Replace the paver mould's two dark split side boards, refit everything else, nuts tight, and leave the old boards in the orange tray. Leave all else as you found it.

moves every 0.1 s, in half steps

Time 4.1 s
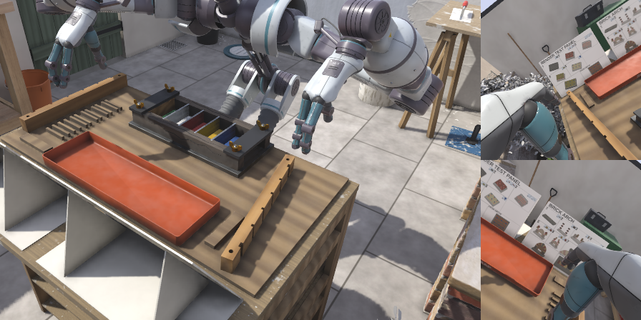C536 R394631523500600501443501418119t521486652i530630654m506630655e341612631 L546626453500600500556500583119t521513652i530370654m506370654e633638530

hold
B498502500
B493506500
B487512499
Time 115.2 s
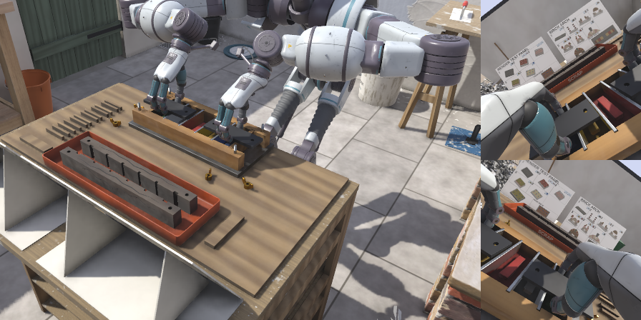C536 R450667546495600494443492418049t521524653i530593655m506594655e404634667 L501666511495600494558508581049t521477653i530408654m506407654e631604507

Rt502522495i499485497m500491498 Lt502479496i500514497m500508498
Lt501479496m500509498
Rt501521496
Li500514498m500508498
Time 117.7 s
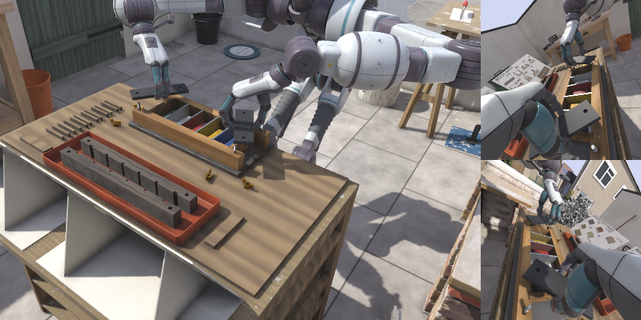C536 R441657552503600492539491408049t521524653i529592654m506593654e402631687 L509656506492600500599508494048t521477653i530408655m506408654e652609512

R489500507502462499500 L512500492500538500500
R489500507502462501500 L511500493499536498500
R489498507501464502500 L511500493499536498500
R488498509500464500500 L510498491500536500500
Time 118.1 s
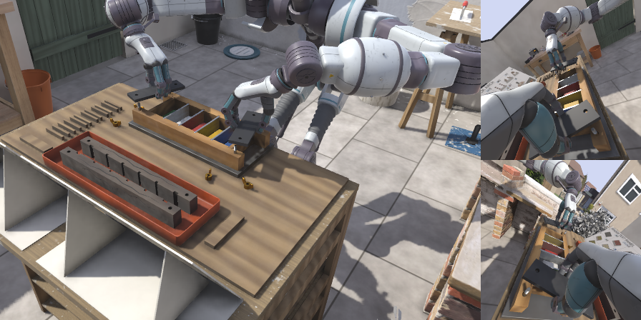C536 R439657554505600493563492422049t520524653i529592654m506593654e403633683 L511656504492600502594508467048t521477653i530408655m506408654e649611511

R488498509502464499500e501502475 L511498493502538499500e478520487
R489498507502464499500e500500471 L511500493502538499500
R491498505500466500500e502502468 L509500493499534498500
R495500504501478502500 L505498495499520498500
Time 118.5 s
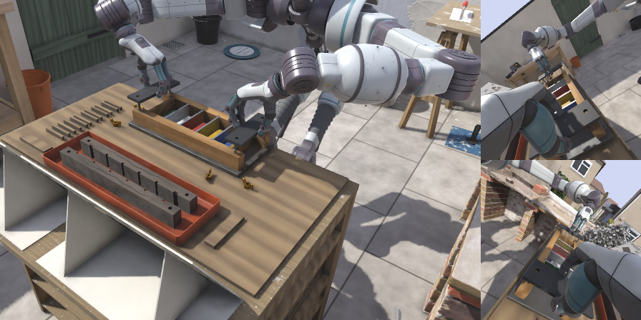C536 R437657555507600494580491441049t520523653i529592654m506593654e403634678 L513656502493600504583508444048t521477653i530408655m506408654e645615509

R497498503 L502498499500508500500
L502498501
hold
hold
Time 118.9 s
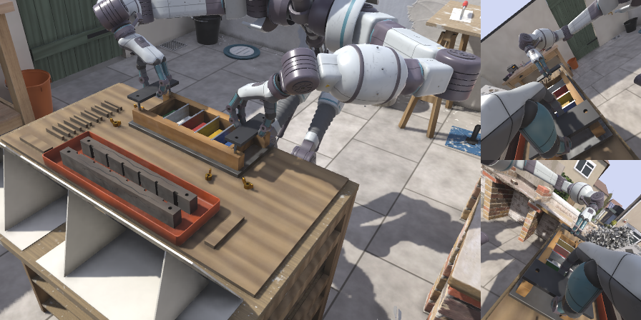C536 R437657556506600495581492442049t520523653i529592654m506593654e403634677 L514656502493600505582509443048t521477653i530408655m506408654e644615509

hold
hold
hold
R502506499 L498504499501500498500
R502514499502500501500 L495512497503500495500
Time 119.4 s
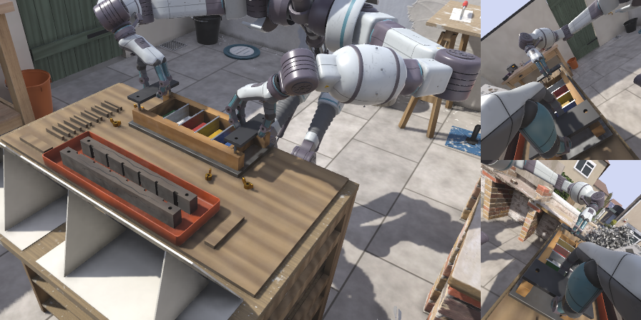C536 R437658556506600495581492442049t520523653i529592654m506593654e403635677 L513657502494600505582508443048t521477653i530408655m506408654e643615509

R500518500 L496516499
R500514500500500500500 L498514499
R501512502 L500512500
R501510502 L502510501
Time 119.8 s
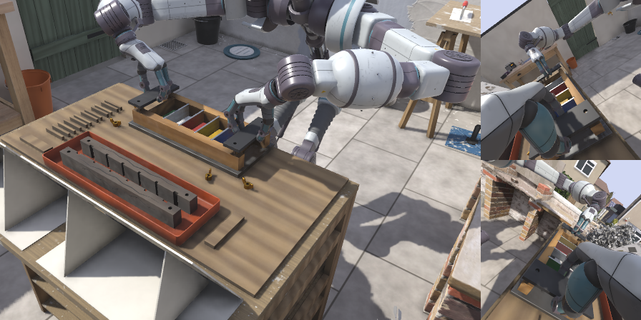C536 R437662556506600496581493442049t520523653i529592654m506593654e403636677 L513660502495600506582507443048t521477653i530408655m506408654e642615509

hold
L500502500
R500498500
L500498500
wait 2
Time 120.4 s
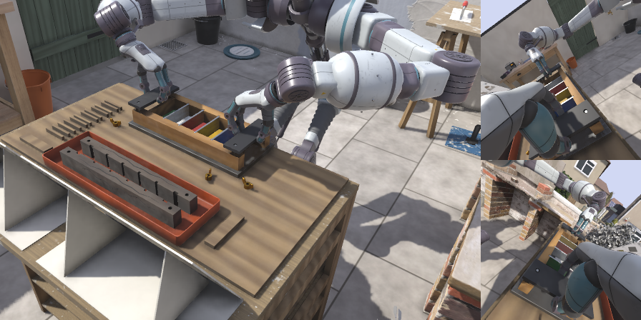C536 R437663556506600496581493442049t520523653i529592654m506593654e403637678 L513661502495600506582507443048t521477653i530408655m506408654e642616509

hold
R500500500 L501500502
R502504501 L501504502
R502508501 L502508501
R500510500 L502510501
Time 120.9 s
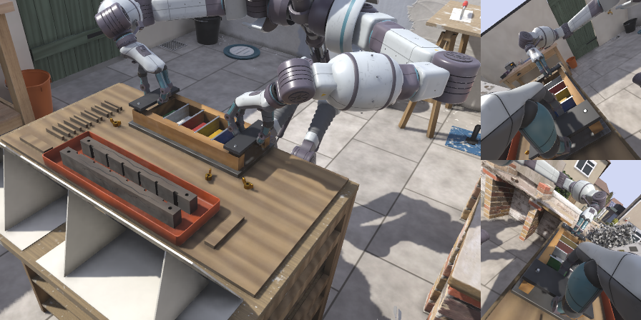C536 R437664556506600496581493442049t520523653i529592654m506593654e403637678 L513662502495600506582507443048t521477653i530408655m506408654e642616509

R500510500 L500510500
R500508500 L500508500
R500508500 L501508502e502490501
R501508502 L501510502e502484501
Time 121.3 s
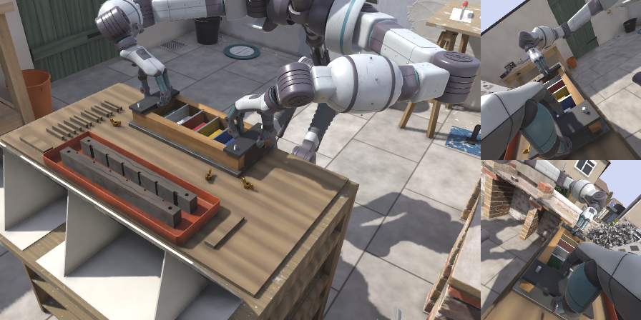C536 R437666555506600496581493442049t520523653i529592654m506593654e403638678 L513665502495600506582507443048t521477653i530408655m506408654e643616509

R501506502 L500506500e502488501
hold
L500498500
Rt502522496i500486498
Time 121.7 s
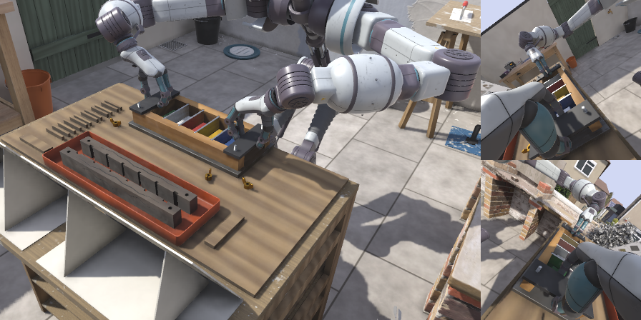C536 R437667556506600496581493442049t521524653i529592655m505593654e403638678 L513666502495600506582507443048t521477653i530408655m506408654e643614509

hold
R500502500t501511498i500493499m500496499 L500500500t500489499i500507499m500504500
Rt499500500i500500499m500499500 Lt501500500i500501500m500501500
Rt500499500i500501500m500501500 Lt500501500i500499500m500499500
hold
Rt500500499i500501500m500501500 Lt500500499i500499500m500499500
Rt500499500i500501500m500501500 Li500499500m500499500
Rt500495500i500505500m500505500 Lt500504500i500495500m500495500
Rt500492500i500509500m500509500 Lt500507501i500492500m500493500
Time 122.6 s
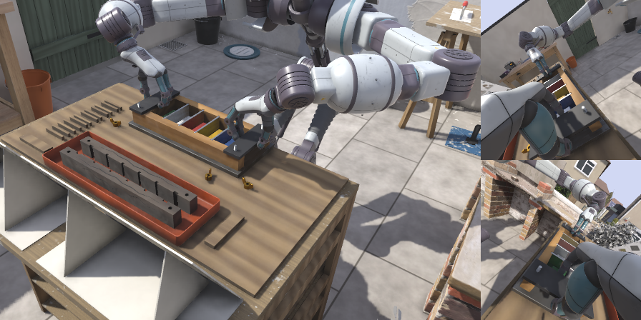C536 R437667556506600496581493442056t520520653i530596654m505596655e403638678 L513666502495600506582507443054t521480653i530405655m505405655e643615509

Rt501494500i500507500
Rt501497500i500503500m500503500 Lt500503500
Rt501500500i500499500m500499500 Li500499500
Lt500499500
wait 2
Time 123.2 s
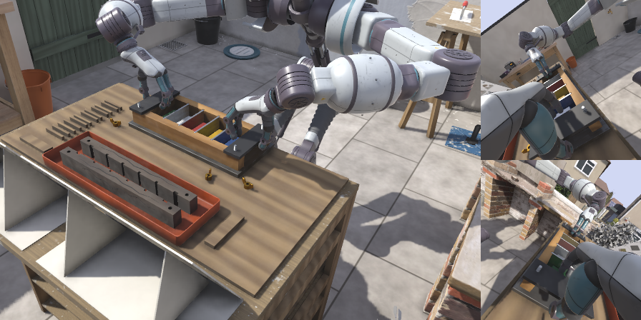C536 R437667556506600496581493442066t521515653i530601654m505602655e403638678 L513666502495600506582507443066t521485653i530399655m505399655e643615509

R500472500 L500472500
R500446500e496474495 L501446502
R501434502 L501436502
R501444502 L501446502
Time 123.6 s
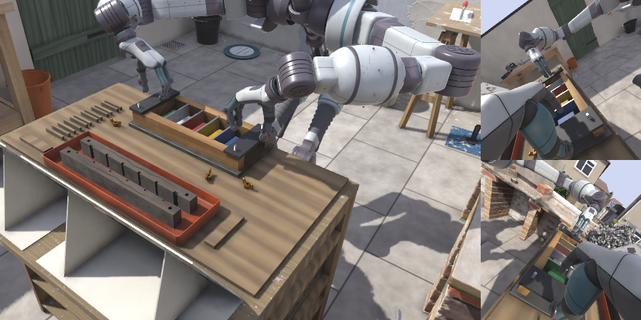C536 R437658556506600496581493442066t521515653i530601654m505601655e403634677 L513657502495600506582507443065t521485653i530399655m505399655e642611509

R500466500 L499466498
hold
hold
hold
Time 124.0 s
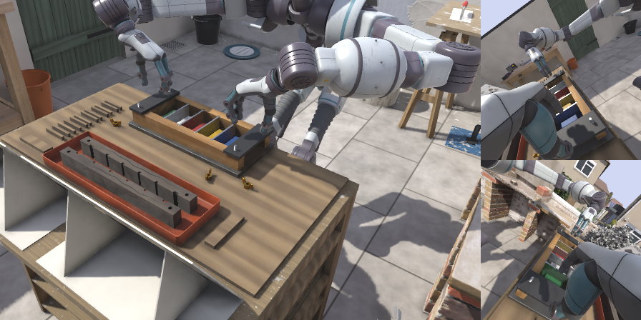C536 R437654556506600496581493442066t521515653i530601654m505601655e403633676 L513653502495600506582507443065t521485653i530399655m505399655e642609509

hold
Lt500503501i498496501m500505498
Lt500512501i496487501m501526485
Lt500521500i493478500m502542462
Lt501523498i494479498m502538452
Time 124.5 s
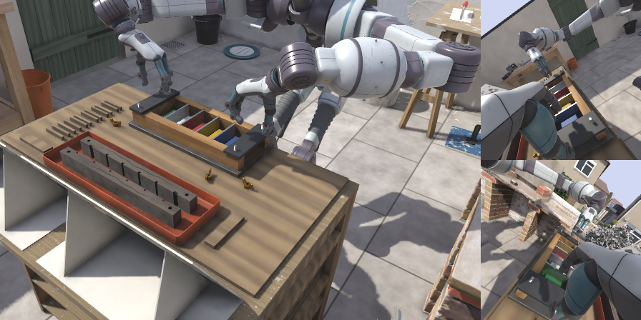C536 R437654556506600496581493442066t521515653i530601654m505601655e403633676 L513653502495600506582507443070t521496655i526385656m506426638e642609509

Lt501517497i496486496m502520456
Li498494498
Lt500504499m501501489
Lm500500496
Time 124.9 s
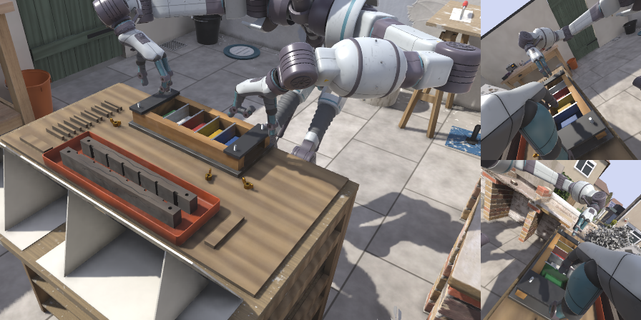C536 R437654556506600496581493442066t521515653i530601654m505601655e403633676 L513653502495600506582507443083t522513652i522372653m508446595e642609509

hold
hold
Rt500499500i500501500m500499500
Rt500493501i498509501m501486494
Rt500483501i496515501m501464475
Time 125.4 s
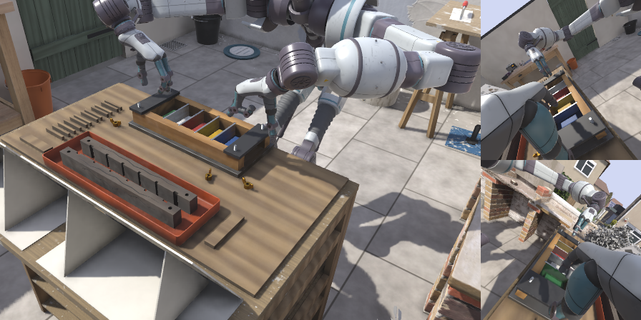C536 R437654556506600496581493442069t521511654i529606655m506593651e403633676 L513653502495600506582507443085t521514652i522371653m508446593e642609509

Rt500477500i493523499m502458454
Rt500480498i494520497m503470449
Rt500487498m502488465
Rm501497484
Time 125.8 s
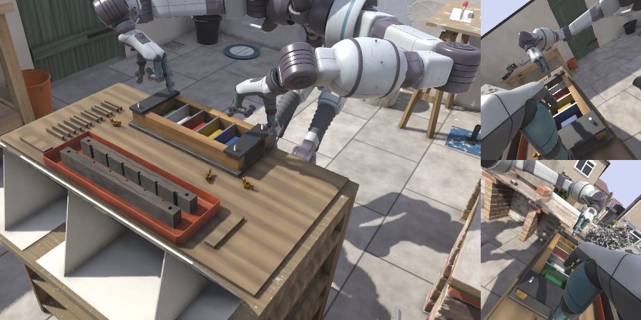C536 R437654556506600496581493442084t521487652i522629653m508555597e403633676 L513653502495600506582507443085t521514652i522371653m508446593e642609509

Rm500499494
hold
hold
R488500495500516500500t500505501i499492502 L492500494500496500500t500494501i500501500
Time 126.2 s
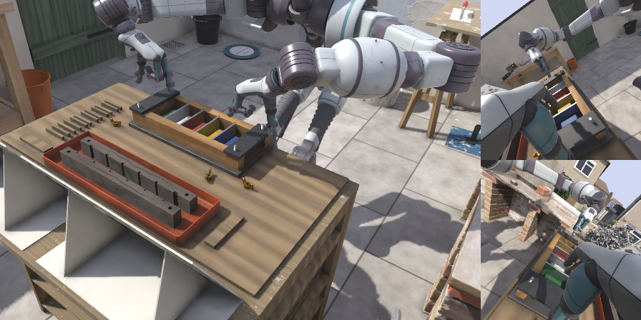C536 R437654556506600496580493441085t521486652i522629653m508554593e403633676 L513653502495600506582507443085t521514652i522371653m508446593e642609509

R476500490500530500500t500509502i499489502 L486500485500492500500t500491501i500504501
R470500490500536500500t500511501i500487501 L478500479500490500500t500488501i500507501
R470500490498538501500t500511500i500489500 L475500476498488501500t500489500i500507500
R470500490498538501500t500511500i500489500e498488530 L471502471498484501500t499489500i499506499
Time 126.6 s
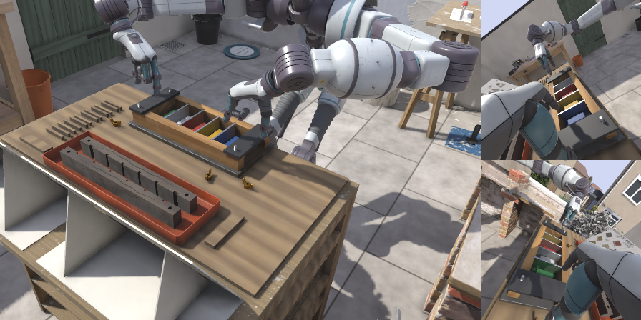C536 R431654553504600495561493421064t521500653i521613654m508554593e403632681 L508653497495600505586507450065t522499653i522382656m508446593e639608508

R472500489498538501500t500510500i500490500e499488525 L471502469498482501500t500489500i500507499
R472500489498538501500t500511500i500489500e499488525 L468502467498482501500t500489500i500507499
R472502489498538501500t500511500i500489500 L468500467498484501500t500489500i500509500
R470502490498538501500t500511500i500489500 L468502467499484502500t500489500i500510500
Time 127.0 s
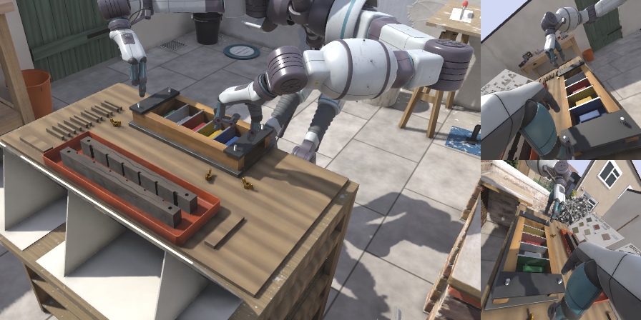C536 R424654551502600493537493407044t521513653i521600654m508554593e402630685 L501653490494600504592507462047t521486653i522392655m508446593e634607507

R472502489498536501500t500510500i501489500 L468500467499482502500t500489500i500511500
R474500488498536501500t500510500i501489500 L468502467498482501500t500491500i500511500e474498495
R472500489500538500500t500509500i501489500 L468502467498484501500t500492500i500511500
R472500489500538500500t500509500i501490500 L468504467498484501500t500492500i500511500
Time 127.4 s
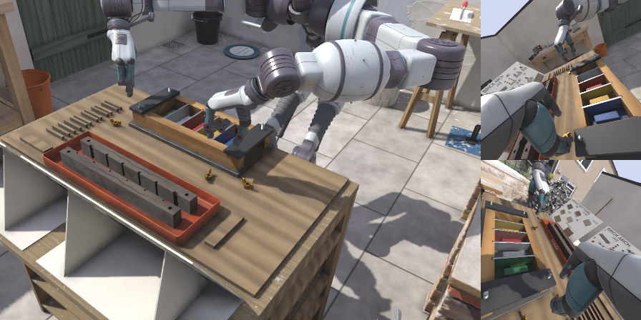C536 R418654548501600493510493401026t521524653i522586655m508554593e402628687 L494653483493600503596507473029t521475653i522406655m508446593e629607506

R472502489498538501500t500510500i500496500 L468502467498482501500t500492500i501511500
R472502489498536501500t500506500i500499500 L471504469498482501500t500491500i501511500
R472502489498536501500t501504499i501494499m500500499 L474506472499484502500t501500500i500503500
R474500488500538500500t500500499i500499500m500501500e499490490 L475512476499484502500t501493498i501509498m500500497
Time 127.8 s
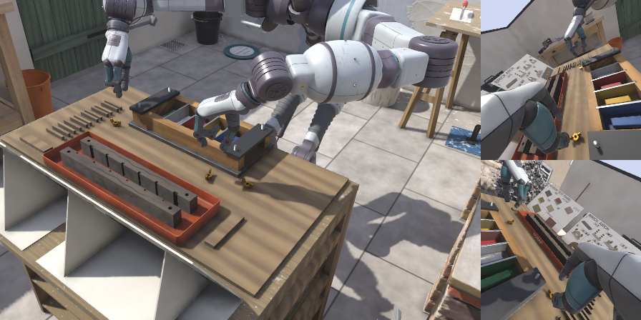C536 R412655546499600492483492402015t522532653i523581654m508554592e402628687 L488655477493600502599508486017t522468653i523416655m508446593e624605506

R474502488501538502500t500503500i500498500e500488484 L480518479498484501500t500501500i500502500m501500500
R476504488501538502500t500504500i500498500e500494484 L483524482498490501500t499498500i500502500m500500501
R478508489500538500500t501512498i502489497m500500497 L486532485t500499501
R479510491500536500500t499500500i500501500m500499500 L491540490t500494499i501506499m500500499
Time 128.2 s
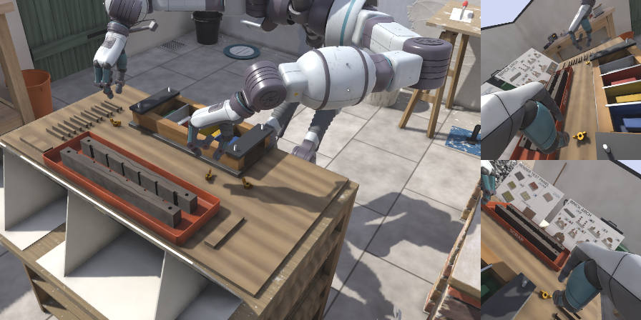C536 R407656544497600493456493411006t522539652i524575653m508555591e402627683 L485660473493600501599507492013t522466653i523419655m508446593e620606505

R481516493501534502500t500501500i500500501 L496540495t500500501i500501500m500499500
R481538493501524502500t499496501i498506502m500500502 L499536498t500498500i500501500m500499500
R481558491501514502500t500498501i499503501 L500532500t500501501i500497501m500500501
R486568494e501520502 L501528502
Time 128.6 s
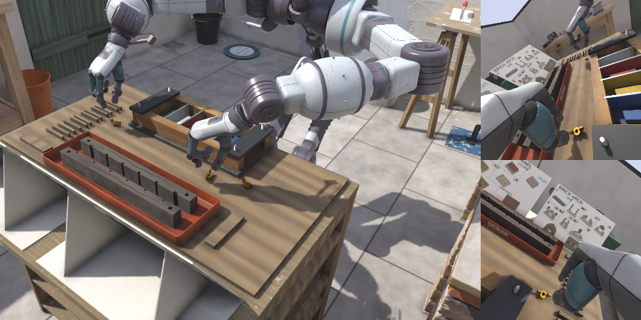C536 R403665542496600494442493419012t521535653i523581655m509554593e402630680 L484668473492600500599508492011t522464653i523420655m509445593e620609505

R495560497e501518504 L500522500t500501500i500499500
R501536502e500510508 L500512500
R501512502
hold
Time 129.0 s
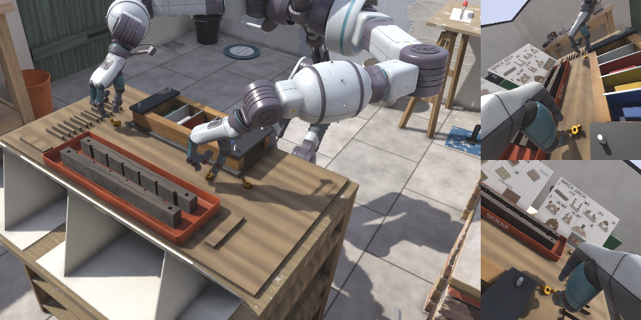C536 R402671542495600494442492419013t521535653i523581655m509555593e402632681 L484670473492600500599508492012t522465653i523419655m509446593e620610505

hold
hold
hold
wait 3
R500514500 L502514499500494500500
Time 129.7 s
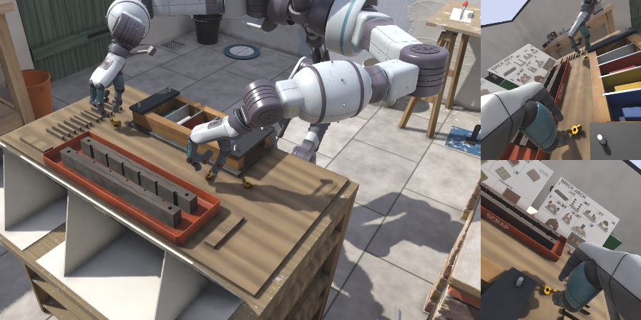C536 R402671542495600494442492419013t521535653i523581655m509555593e402632681 L484670473492600500599508492012t521465653i523419655m509446593e620610505

R500528500500502500500 L504528499500490500500
R500536500 L502534499500492500500e508516500
R500530500 L500530500
R500520500 L500520500
